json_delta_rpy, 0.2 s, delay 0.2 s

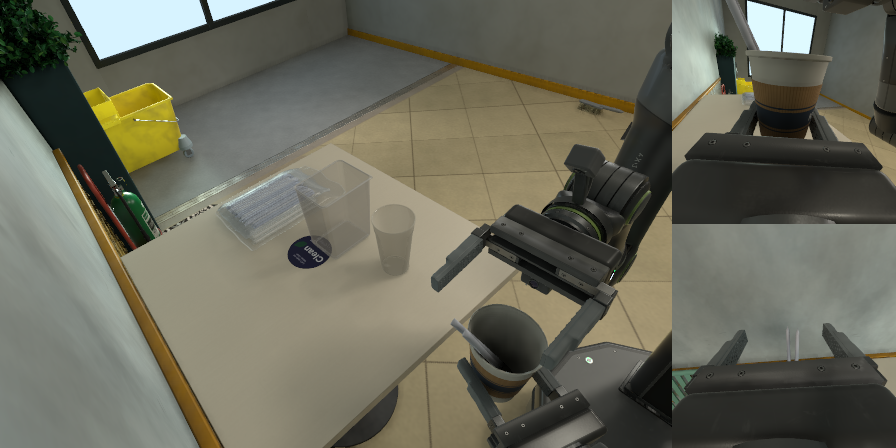R 567 -216 405, 100 1 -9, 1 -100 -3, 110. L 522 -222 249, -32 -94 8, -95 32 0, 66. Camera 789 -114 743, -39 -62 -68, -77 63 -13

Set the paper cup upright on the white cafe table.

{"right": {"position": {"x": -16.6, "y": -4.2, "z": -8.3}, "rotation": {"roll": -0.8, "pitch": 0.7, "yaw": 2.9}}, "left": {"position": {"x": -0.3, "y": 0.4, "z": 0.3}, "grip": 0.59}}
